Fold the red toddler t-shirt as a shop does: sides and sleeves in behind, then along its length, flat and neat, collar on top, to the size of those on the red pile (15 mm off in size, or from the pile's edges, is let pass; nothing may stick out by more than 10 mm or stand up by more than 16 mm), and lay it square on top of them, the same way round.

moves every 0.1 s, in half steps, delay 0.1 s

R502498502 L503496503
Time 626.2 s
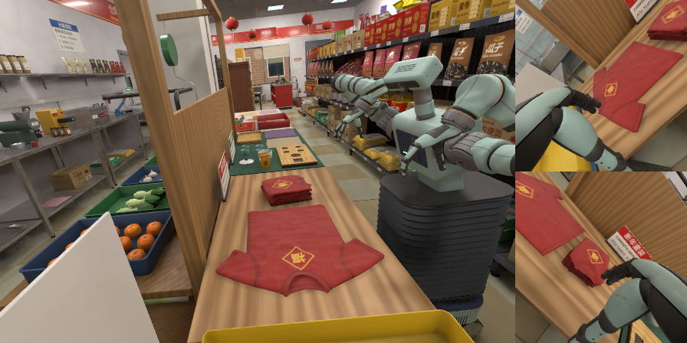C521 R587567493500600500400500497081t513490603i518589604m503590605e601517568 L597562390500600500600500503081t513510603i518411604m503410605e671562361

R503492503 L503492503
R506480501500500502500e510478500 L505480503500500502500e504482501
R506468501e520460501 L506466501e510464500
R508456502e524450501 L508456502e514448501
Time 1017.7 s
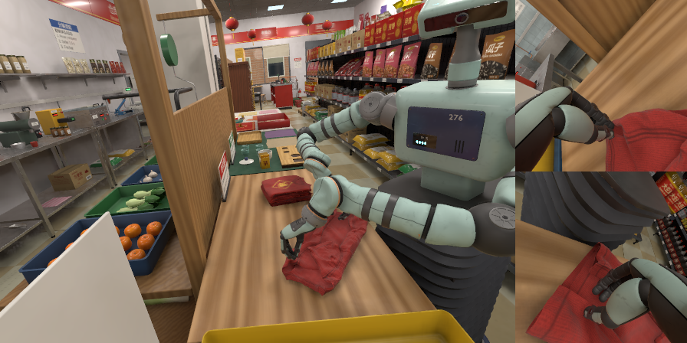C521 R557618434489599508581514442021t513523605i518556605m503556605e548567513 L511609377500600499600500508000t512464605i518457606m504458605e596568336

R503494497497502497500
R502496498
hold
hold
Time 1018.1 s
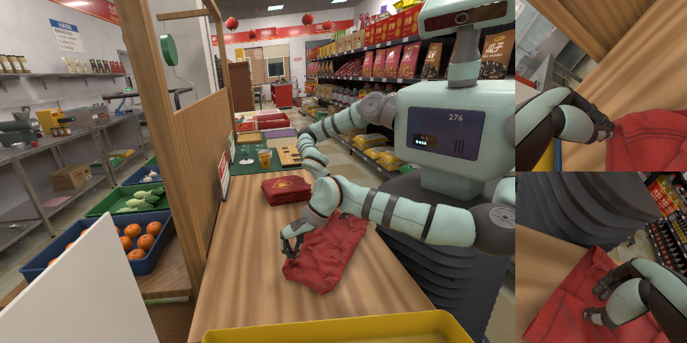C521 R558618433491599506580511441020t513523605i518556605m503556605e548567514 L511609377500600499600500508000t512464605i518457606m504458605e596568336

hold
R502486498500504498500e500500498
R502474498502506498500e498494500
R497470495500510498500e494488499
R488470489498514500500 Li500502499
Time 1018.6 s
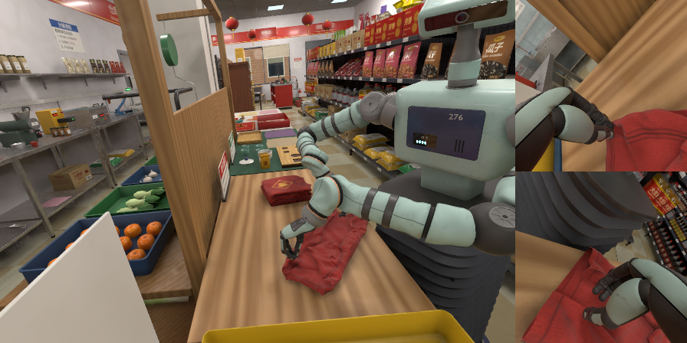C521 R557614433492599507577510437020t513523605i518556605m503556605e548565514 L511609377500600499600500508000t512464605i518457606m504458605e596568336

R469470483498518500500
R452474475498520498500 L502496498
R447482471498520498500 Li500503499
R451488470498518500500 Lt501496498
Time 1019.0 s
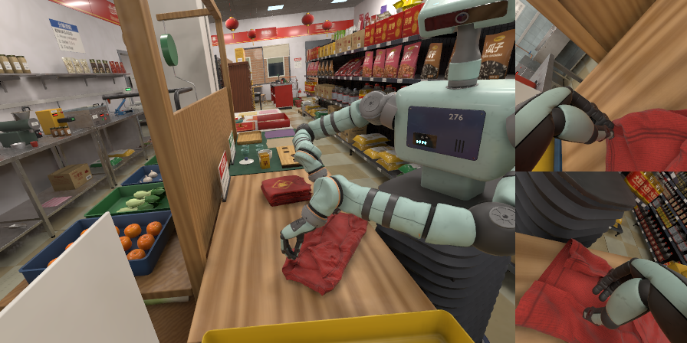C521 R548609428495600507568508427020t513523605i518556605m503556605e545563511 L511609377500600499600500508000t512464605i518457605m504458605e596568336

R454490467498516500500
R457492465498514500500
R461494466498512500500 Lt501495498i499503499m500502499
R466494470498510500500
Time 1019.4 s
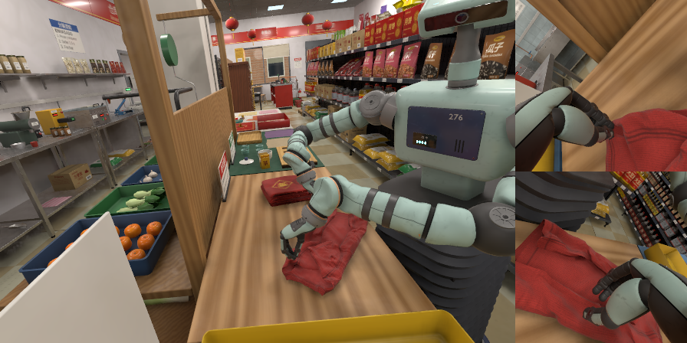C521 R538608421497600506560507420020t513523605i518556605m503556605e542564505 L512609377500600499600500508000t512464604i518457605m504458605e596568336

R475496476498508500500
R484496482
R492496490498502502500
hold
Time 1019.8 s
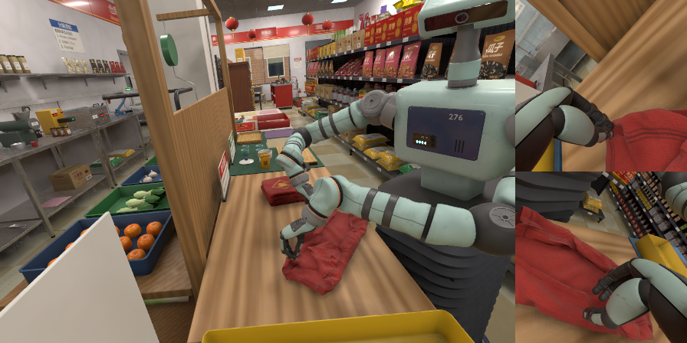C521 R533608417498600505556505418020t513523605i518556605m503556605e540564501 L511609377500600499600500508000t512464604i518457606m504458605e596568336

hold
hold
R499498496t500502500i500498500m500498500 L502496498500506500500i500503499
R495498493t500506499 L500498500500512500500
R493498486t500503500m500498500 L498500502502516500500
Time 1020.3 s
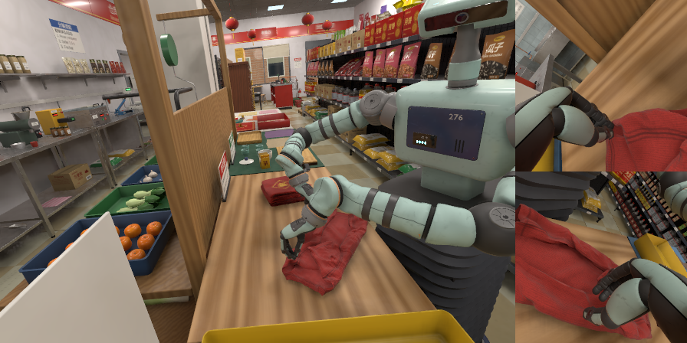C521 R532608416498600504556505418017t513525604i518554605m503554605e540564501 L511609377500600499600500503000t512464604i518457606m504458605e596568336

R490498481498498500500t500503500i500499500 L496500501502520500500
R486498478t501508498i500495499m500497499 L496500501500524500500t500496499
R482500473498500500500t500501500i500499500m500499500 L495504503500526500500
R479502468t500506498i500496499m500497499 L495508503500526500500
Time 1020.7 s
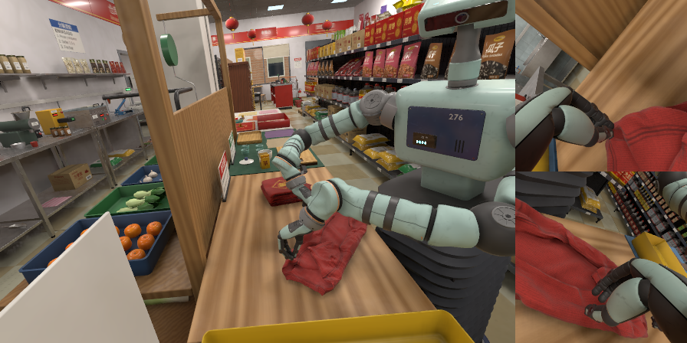C521 R529608412498600503557504418009t513530604i518552605m503552605e538566496 L510610378500600500599500489000t512464604i518457606m504458605e596567335

R477504464498500500500t499496501i500501501m500500501 L495510503500526500500
R476506462 L495514503502526500500
R476510462498500500500 L498516502502526500500
R478516462496500499500 L500518502500524500500
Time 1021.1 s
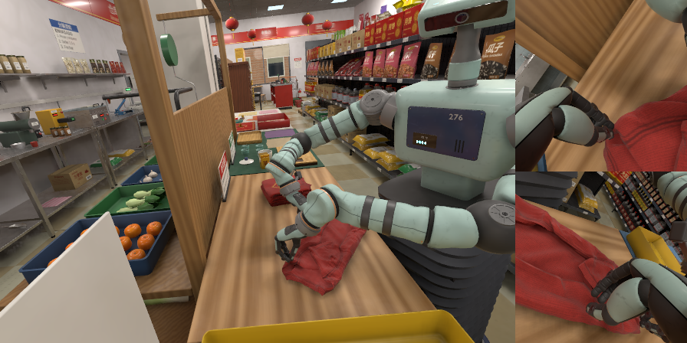C521 R524610404499600502557502418012t513528604i518552606m503552606e536567486 L508614379500600500595500469000t512464605i518457605m504458605e595567336

R481522467 L500520502500522502500
R488526479 L502520500500514502500t502485495i499509496m500505498
R496528491 L504518501500504500500t503478492i498514494m500507497
R502524498 L504514501t503477491i498515493
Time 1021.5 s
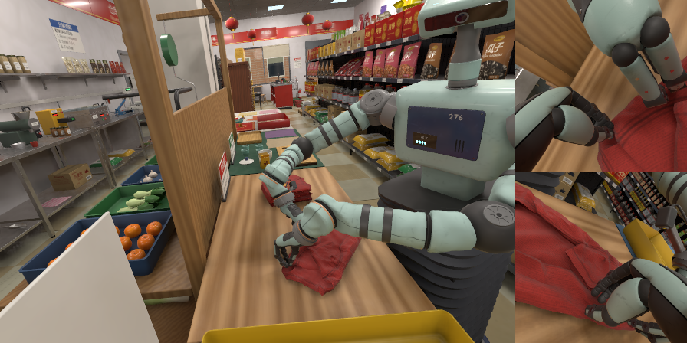C521 R520616398500600501557501418013t512527604i518552606m503552606e537570480 L508619379500600500590500457000t512463604i518458605m503459605e595568338

R504518501 L504508501m501507497
L504504499t504480492
R502500500 L502502498
L502502498
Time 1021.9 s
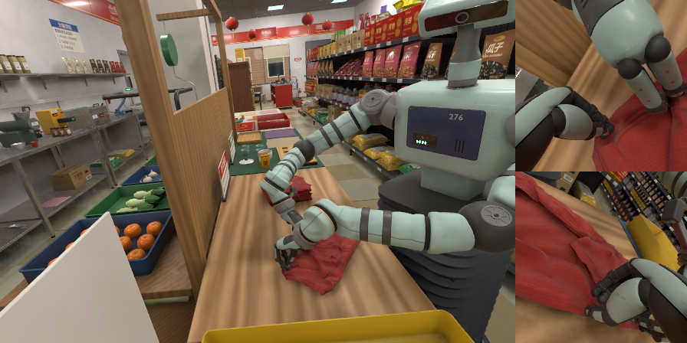C521 R520619398500600501557501418012t512527604i518552606m503552606e538572480 L508620379500600500590500457000t511458604i517460604m503459605e595569339

Rm500500499
R502500500498500500500i500499499
R503500503
R506498508497502497500
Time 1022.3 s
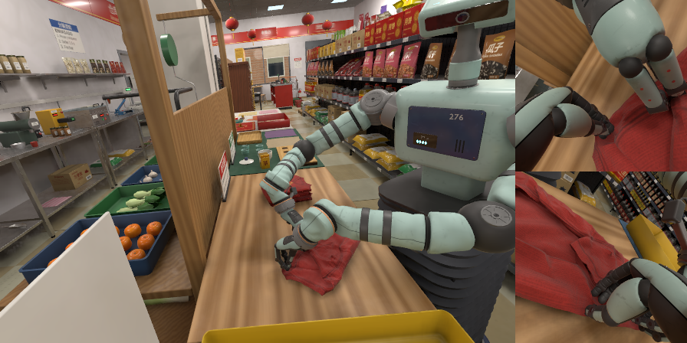C521 R520620398500600500557500418012t512527604i518551605m503551604e538572480 L508620379500600500590500457000t511458604i517460604m503459605e595569339

R509498514495502497500m500501501
R512498517493500496500
R514498520495500497500i500501501
R515500522
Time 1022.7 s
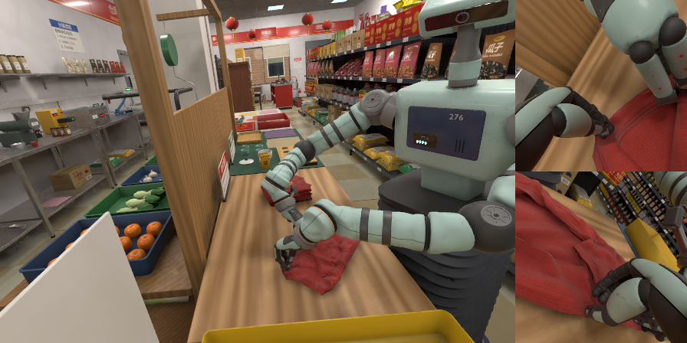C521 R522620402503600495556494418013t512527604i518551605m503552605e540574485 L508620379500600500590500457000t511458604i517460604m503459605e595569339

R517498522498498498500
R517498522
R515498522
R515498522m500499500
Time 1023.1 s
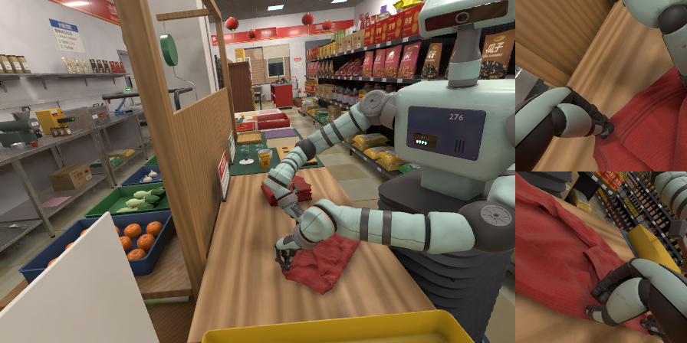C521 R525620407504600494557493418013t512527604i518553606m503552605e541574491 L508620379500600500590500457000t511458604i517460604m503459605e595569339

R516498520500498500500
R515498522
R518498521500498498500i500499499
R518498521
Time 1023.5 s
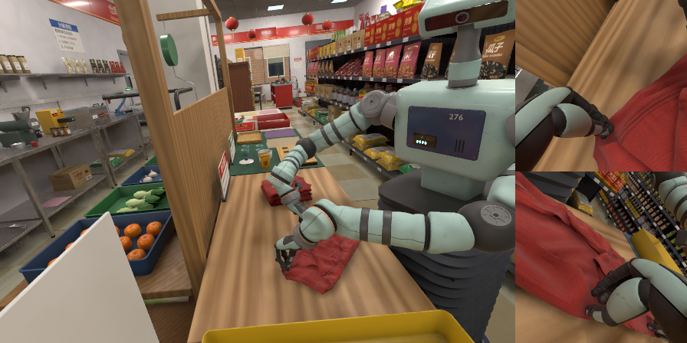C521 R528620411504600494558493419013t512527604i518552606m503552605e543574496 L508620379500600500590500457000t511458604i517460604m503459605e595569339

R516498520
R515498522
R515496522500498500500
R518498521i500500501e512506519
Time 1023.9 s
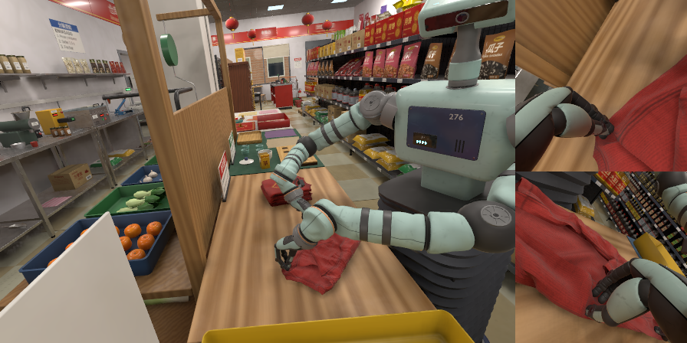C521 R531620416504600494558493419012t512527604i518551605m503552605e545573501 L508620379500600500590500457000t511458604i517460604m503459605e595569339

R518498521
R516498520
R514498518
R514498518500498500500
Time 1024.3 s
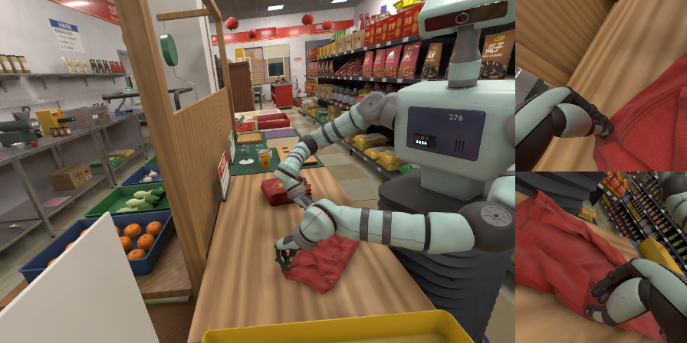C521 R534620421504600494559493419012t512527604i518552606m503552605e548574506 L508620379500600500590500457000t511458604i517460604m503459605e595569339

R513498513i500500499
R508498508
R505498505
hold
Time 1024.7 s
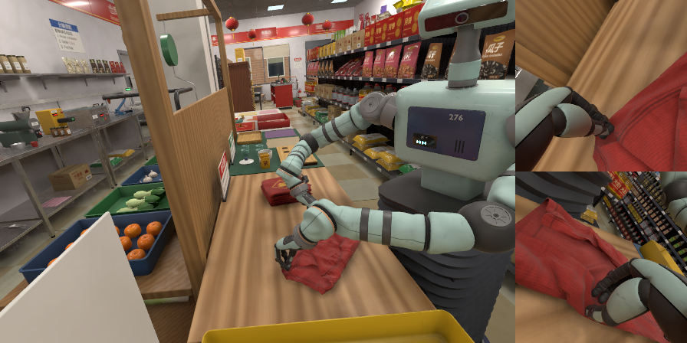C521 R536620423504600494559493420012t512527604i518551605m503552605e549573509 L508620379500600500590500457000t511458604i517460604m503459605e595569339

Rt501500500
hold
Rm500501500
R505498503503500503500
R511496507505500503500
R517496514507500504500i500500501
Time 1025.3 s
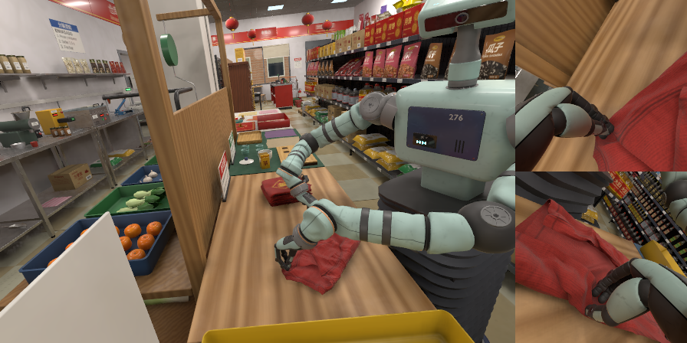C521 R537620424503600495559495420013t513527604i518552605m503552605e549572509 L508620379500600500590500457000t511458604i517460604m503459605e595569339

R520496519509500506500
R521496523509500506500
R523498526507500504500m500499500
R525498526503500503500
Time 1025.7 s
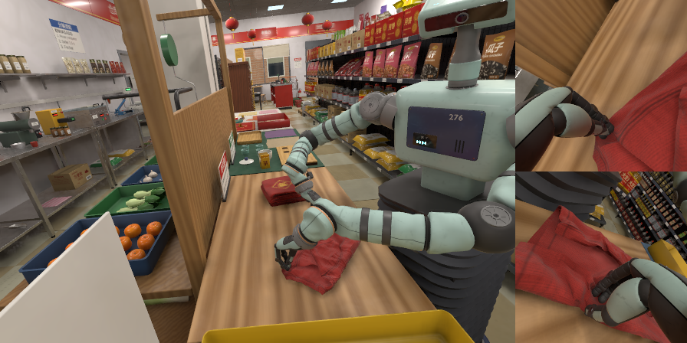C521 R541620429499600501559502420013t513527604i518552606m503552605e550569514 L508620379500600500590500457000t511458604i517460604m503459605e595569339

R525498526502500502500i500500499
R523498526
R519498523
R517498516
